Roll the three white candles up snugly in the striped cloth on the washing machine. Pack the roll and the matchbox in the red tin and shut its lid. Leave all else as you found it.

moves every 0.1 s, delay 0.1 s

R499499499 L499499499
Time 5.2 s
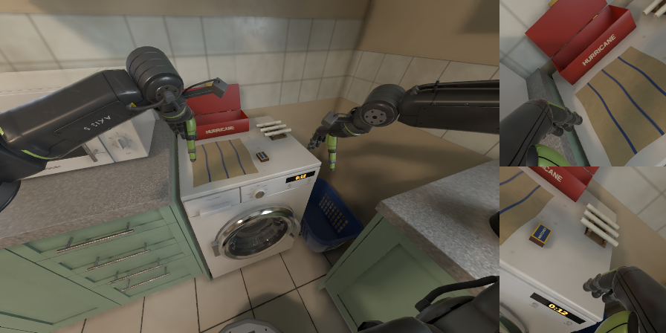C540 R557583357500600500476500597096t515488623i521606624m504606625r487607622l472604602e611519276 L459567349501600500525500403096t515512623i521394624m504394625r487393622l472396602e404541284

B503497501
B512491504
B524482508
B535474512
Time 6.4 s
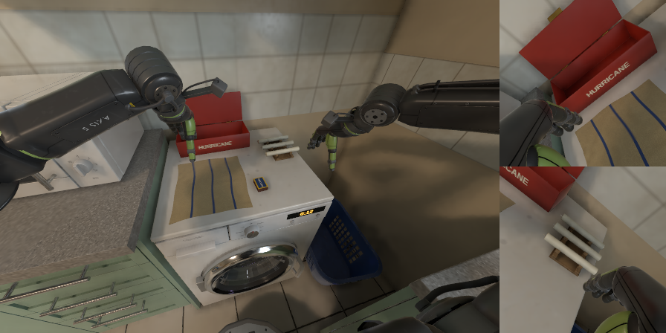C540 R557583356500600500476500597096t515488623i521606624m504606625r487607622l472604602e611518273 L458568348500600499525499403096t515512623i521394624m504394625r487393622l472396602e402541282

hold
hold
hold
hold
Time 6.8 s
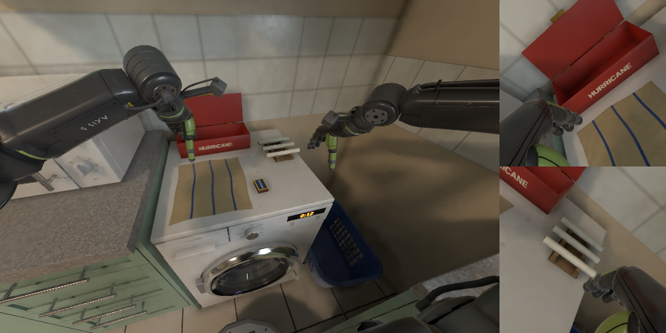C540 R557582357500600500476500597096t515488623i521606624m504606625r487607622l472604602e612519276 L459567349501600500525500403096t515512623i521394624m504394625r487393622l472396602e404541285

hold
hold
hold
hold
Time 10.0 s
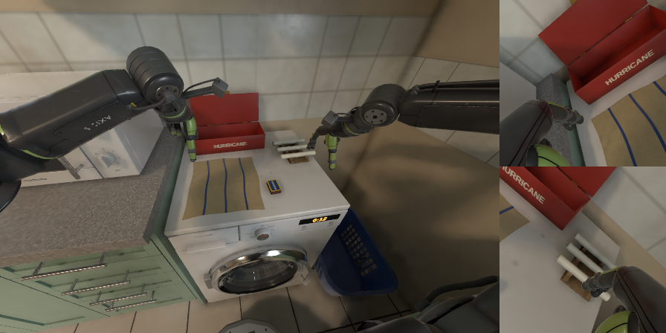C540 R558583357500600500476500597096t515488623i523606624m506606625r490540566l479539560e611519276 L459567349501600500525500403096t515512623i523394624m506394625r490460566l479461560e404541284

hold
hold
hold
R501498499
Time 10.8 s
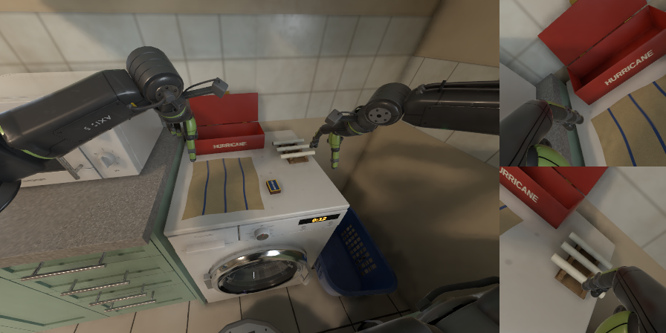C540 R562582358499600501479499598096t515488623i523606624m506606625r490540566l479539560e613520274 L459567349501600500525499403096t515512623i523394624m506394625r490460566l479461560e404541284

R524493502502506501500
R527493502502507502500e510509488
R530494503502508502500
R532495502502508502500
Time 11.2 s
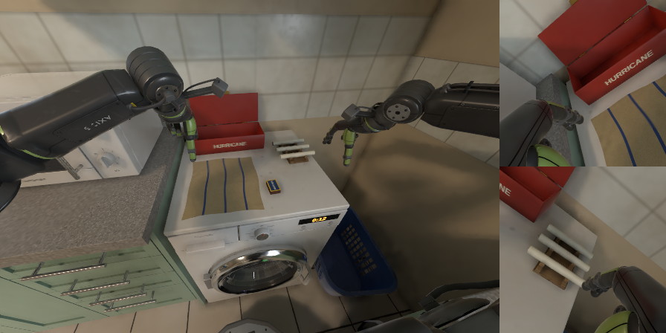C540 R573579360496600505489495599096t515488623i523606624m506606625r490540566l479539560e618525268 L459567349501600500525499403096t515512623i523394624m506394625r490460566l479461560e403541284

R532498501502508503500
R531500501501508504500
R530504501500508505500e512527491
R527507501500507505500e511532495
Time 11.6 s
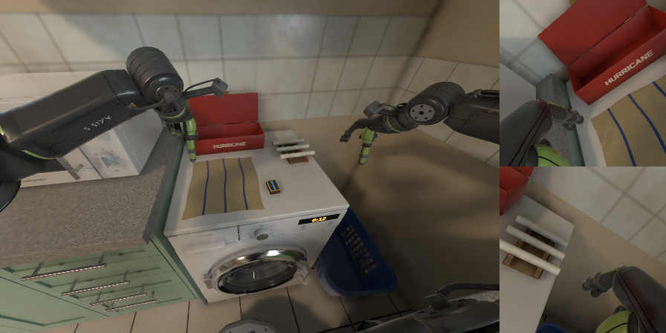C540 R587580361490599507502493600096t515488623i523606624m506606625r490540566l479539560e624535264 L459568349501600500525499403096t515512623i523394624m506394625r490460566l479461560e403541284

R521510502499506505500e509533498
R515512503499505505500e506532502
R509514505498503505500e503531507
R503515507498501505500e501532512
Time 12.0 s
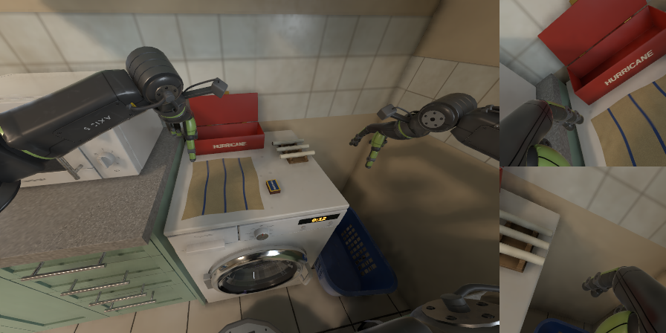C540 R593585363483598506509495599096t515488623i523606624m506606625r490540566l479539560e626549264 L459567349501600500525499403096t515512623i523394624m506394625r490460566l479461560e403541284

R496515509497500504500e498531515
R489512512498499503500e496529519
R483511513498497503500e492524522 Le502499501
R478507514498496502500e490519525
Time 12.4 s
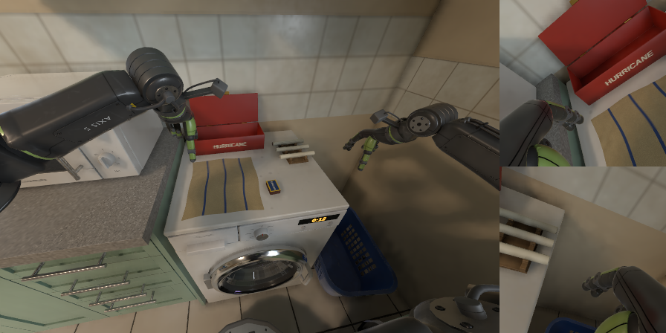C540 R589592368477597502507500600096t515488623i523606624m506606625r490540566l479539560e624562272 L459568349501600500525500403096t515512623i523394624m506394625r490460566l479461560e403542284

R474502516498495500500e487514528
R472498516499494499500e485510529
R470495515500493498500e484504529
R469491514500493497500e483501528
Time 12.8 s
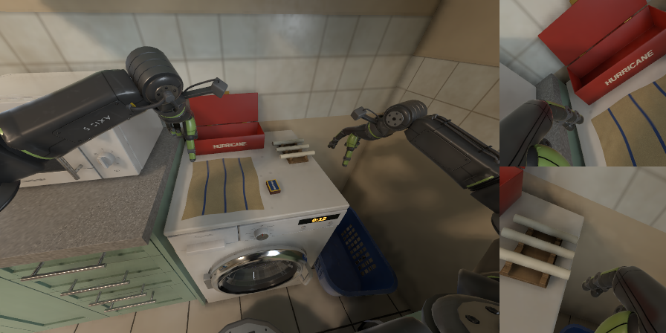C540 R578592375478597497498502600096t515488623i523606624m506606625r490540566l479539560e618566284 L459568349501600500525499403096t515512623i523394624m506394625r490460566l479461560e403541283

R470487514500493495500e482497527
R472485512501494494500e482492526
R474483510501495494500e483492522
R476482509502495494500e483490521 L500499498
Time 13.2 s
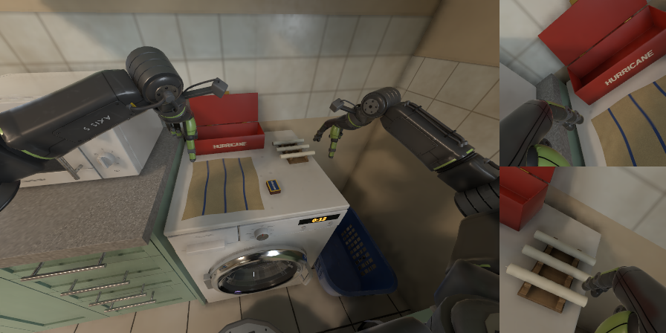C540 R566587381486599496489502599096t515488623i523606624m506606625r490540566l479539560e611563295 L459568349501600500525500403096t515512623i523394624m506394625r490460566l479461560e403541283

R478482508502495494500e485489517
R482482506502496494500e487488514
R485483504502497495500e488488512 Le501501501
R487484503502498496500e489488510
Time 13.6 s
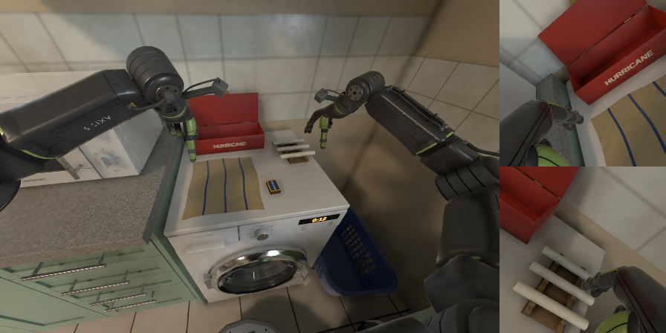C540 R559579384495600498483501599096t515488623i523606624m506606625r490540566l479539560e605558301 L459567349501600500525500403096t515512623i523394624m506394625r490460566l479461560e404541283

R490487502501498496500e490491509
R493490501501498497500e493493506
R495493501501499498500
R498496500501500499500
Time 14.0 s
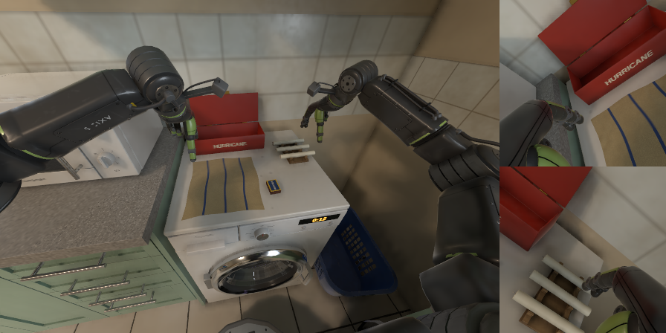C540 R556575386500600499481500598096t515488623i523606624m506606625r490540566l479539560e602555304 L459567349501600500525499403096t515512623i523394624m506394625r490460566l479461560e404541284

hold
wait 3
R499498498
R498497497
hold
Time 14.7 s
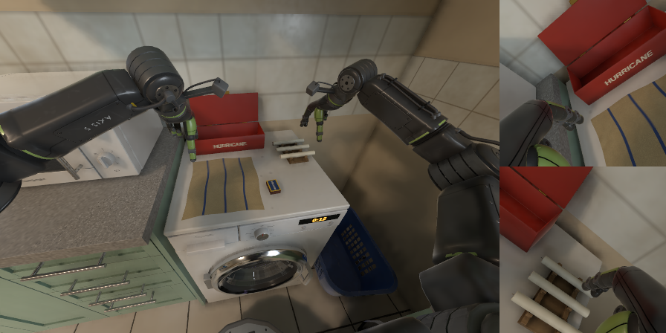C540 R556575386500600500481500598096t515488623i523606624m506606625r490540566l479539560e602555304 L459567349501600500525499403096t515512623i523394624m506394625r490460566l479461560e404542284

hold
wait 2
L501500498500500499500
L503502497499500496500
L506503495498500493500e498501499
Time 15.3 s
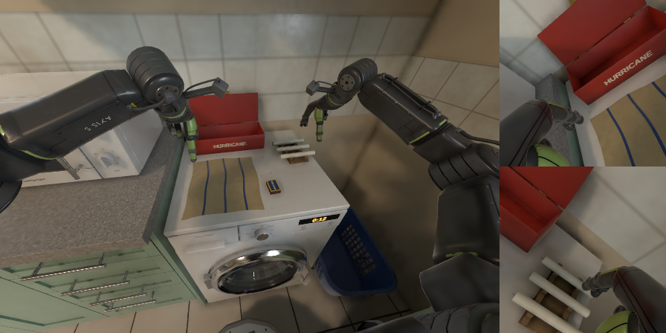C540 R555575385500600500481500598096t515488623i523606624m506606625r490540566l479539560e602555304 L460568349503600499525498403096t515512623i523394624m506394625r490460566l479461560e403542284

L509505494496499490500e498501499
L512505492495499487500e497504499
L515506490494498484500e496507499
L519506488492497481500e495506498
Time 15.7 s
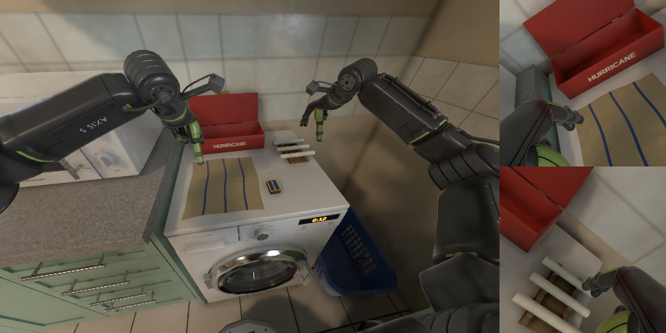C540 R555575385500600500481500598096t515488623i523606624m506606625r490540566l479539560e602554304 L466570346521597492525487404096t515512623i523394624m506394625r490460566l479461560e402543283

L522505486491497478500e493507497
L523502483489496476500e493508497
L524498481486494474500e493511497
L525494481484493472500e493512497
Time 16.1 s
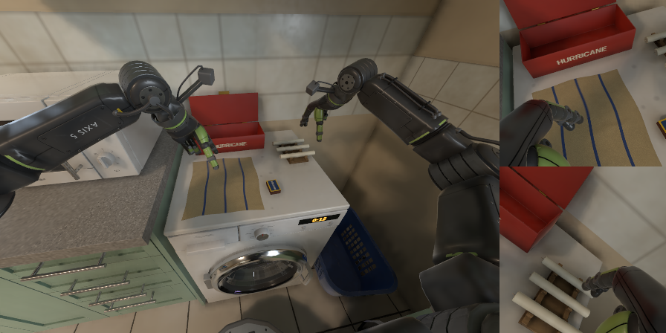C540 R555575385500600500481500598096t515488623i523606624m506606625r490540566l479539560e602554304 L478571338554581479522462410096t515512623i523394624m506394625r490460566l479461560e399547281

L525490480481491470500e492512496
L524484480478490468500e490512494
L522478481475489467500e489514493
L518471483472487466500e490512493
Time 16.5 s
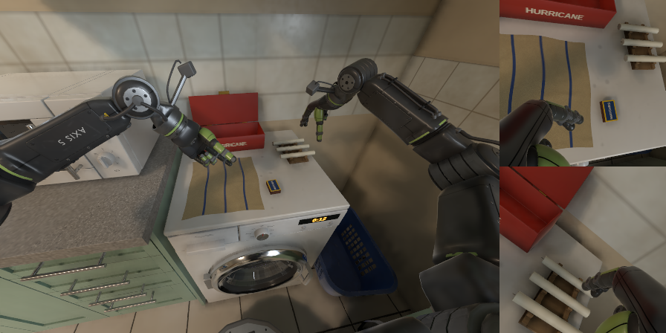C540 R555575385500600500481500598096t515488623i523606624m506606625r490540566l479539560e602555304 L490564330587539470509428431096t515512623i523394624m506394625r490460566l479461560e395552279

L513467486469487465500e490513492
Re499499501 L507463490465487465500e489515491
L500459496462487465500e489515492
L493458502460487465500e489514490
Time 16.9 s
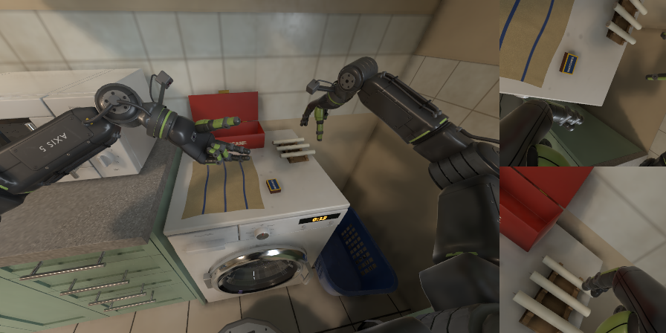C540 R555575386500600500481500598096t515488623i523606624m506606625r490540566l479539560e602554304 L494545327596478486475407474096t515512623i523394624m506394625r490460566l479461560e390557275

L485463507456488465500e489515489
L479464512454490465500e490515489
L475467518454490467500e491510490
L475472525453489469500e493503492
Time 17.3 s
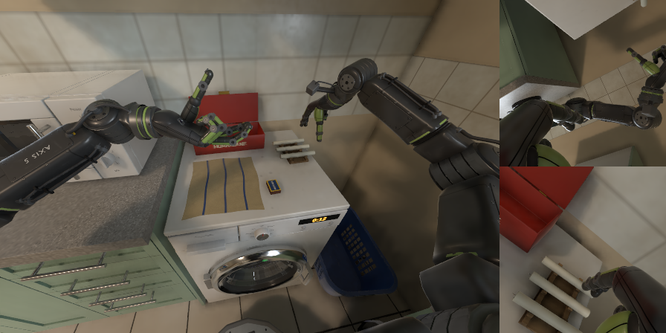C540 R555574386500600500481500598096t515488623i523606624m506606625r490540566l479539560e602554304 L485528335572439532431431524096t515512623i523394624m506394625r490460566l479461560e385562270

L478478531454488471500e494492494
L478485534454487473500e495485495
Re500498500 L476497535454486474500e495484494
L473506532454485475500
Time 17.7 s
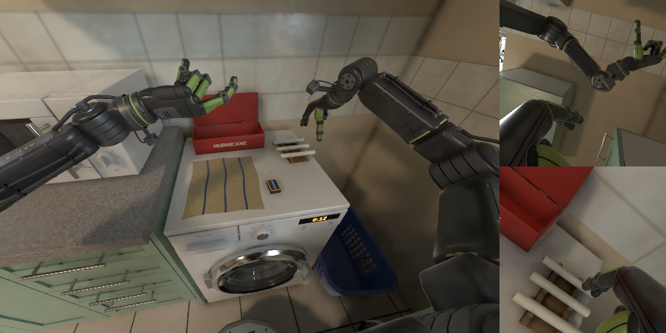C540 R555575386500600500481500598096t515488623i523606624m506606625r490540566l479539560e602555304 L474524352537457582408490537096t515512623i523394624m506394625r490460566l479461560e383557268

L472518528454484477500
L471526523455484478500
L471532516456483478500
L472537509457482479500e496487492
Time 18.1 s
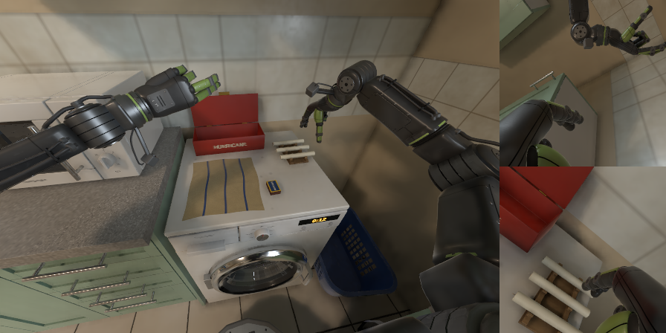C540 R556576386500600500481500598096t515488623i523606624m506606625r490540566l479539560e603555304 L461537363509514599407538503096t515512623i523394624m506394625r490460566l479461560e381550264

L473540501459482481500e497487492
L474542494461482483500e497487492
L476540487463482484500e497485491
L478538482465482486500e498488493
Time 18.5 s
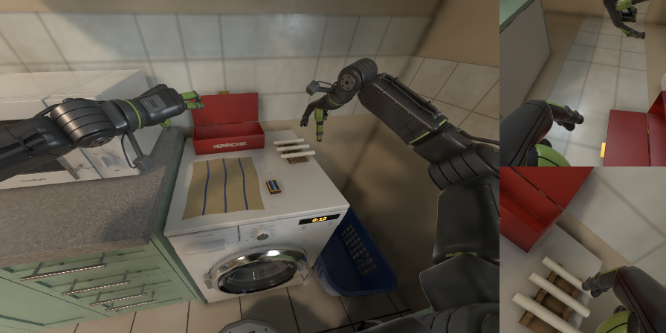C540 R555575386500600500481500598096t515488623i523606624m506606625r490540566l479539560e602555304 L449557361496566575426548453096t515512623i523394624m506394625r490460566l479461560e379544261

L481535478468483488500e498489493
L484531475471484490500e499489494
L485527473473484491500e499491494
L488523473476486493500e499493495
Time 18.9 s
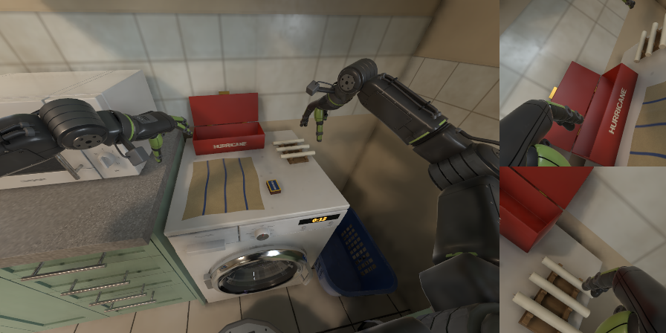C540 R555575386500600500481500598096t515488623i523606624m506606625r490540566l479539560e602555304 L442572349495593537449529419096t515512623i523394624m506394625r490460566l479461560e378540257

L490519475479488494500e500493496
L492515477482489495500e500494497
L493511479485491497500e500496498
L495507482488493498500e500496498
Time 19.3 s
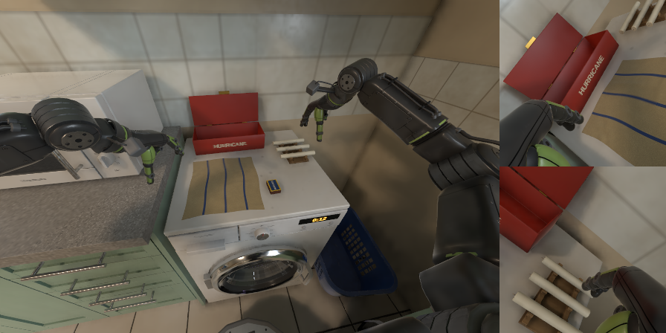C540 R555575386500600500481500598096t515488623i523606624m506606625r490540566l479539560e602555304 L438580338498600510465509407096t515512623i523394624m506394625r490460566l479461560e377538255

L496506486491495498500e500497498
L498503491494497499500
hold
L500499499
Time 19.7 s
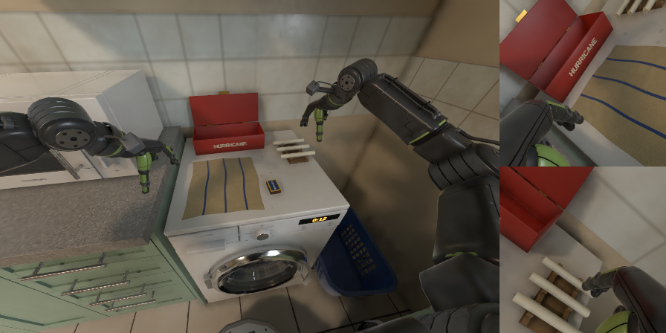C540 R555575386500600500481500598096t515488623i523606624m506606625r490540566l479539560e602555304 L437581334500600500470500405096t515512623i523394624m506394625r490460566l479461560e378537255

L499499499500500500500
hold
hold
L500499499
hold
L500499498
L500498498
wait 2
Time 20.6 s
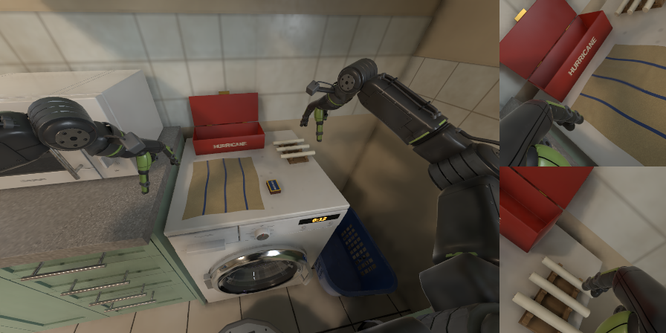C540 R555575386500600500481500598096t515488623i523606624m506606625r490540566l479539560e602555304 L437581334500600500470500405096t515512623i523394624m506394625r490460566l479461560e377537255

hold
R498518511t500511501i500485501m500488500 L501500487t500489501i500515501m500512500
R496537523 L503500475
R494547527t500514501i501488500m500488500 L504499470t500486501i501513500m500512500
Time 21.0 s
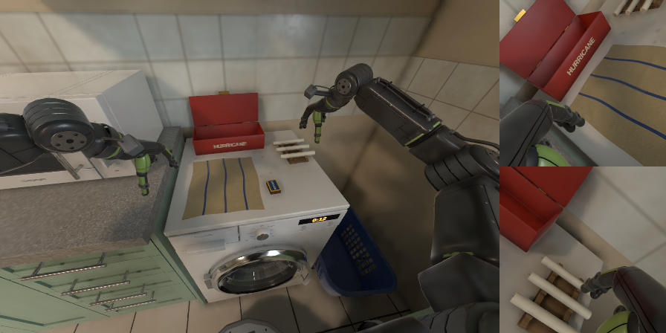C540 R555583391500600499481501598083t515496624i523593626m506597625r490540566l479539560e600557306 L438581329500600500470500405084t515504624i523407626m506403625r490460566l479461560e376537252

R495542526t500512500i501489500m500488500 L504499472t500488500i501511500m500512500
R497526515t500512500i500488500m500488500 L502499482t500488500i500512500m500512500
R499508504t500512500i500489500m500488500 L501499493t500488500i500512500m500512500
Rt500504500i500495500m500495500 L500499498t500489500i500505500m500511500
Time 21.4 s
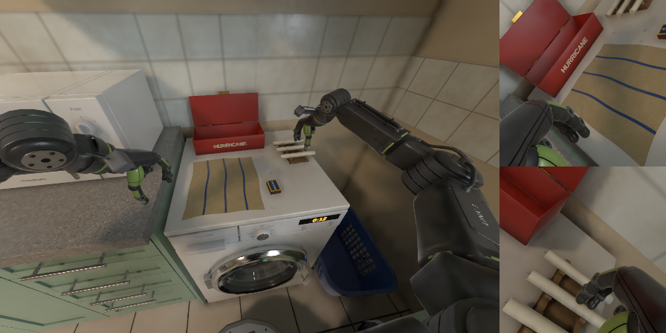C540 R554595398500600499480501598055t515511624i524579625m506583625r490540566l479539560e596562309 L439581321500600500470500405055t515489624i524421625m506417625r490460566l479461560e374537247

R500498499t500503500i500498500m501495500 Lt500497500i500504500m500505500
Rt500503500 Lt500498500m500504500
Rm500497500
R499499500t500504500i500497500m500498500r500500499l500500499 Lt500492499i500504499m500505499r500500499l500500499
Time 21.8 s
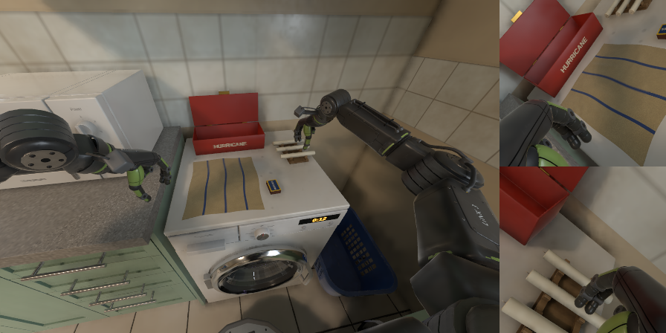C540 R554595398500600500480500598048t515515624i524578625m507578625r490540566l479539560e596562309 L439581321500600500470500405045t515484625i524425625m506424625r490460566l479461560e374537248

Rt500500499i500499500m500499500 Lt500498500i500501500m500501500r500501500l500501500
Rt500501500 Lt500499500i500499500m501499500r500500501
R500498499i500501500 Lr500500501
Rr500500501l500500501 Lm500499500
Ll500499500
R499507499t500512500i500488500m500488500
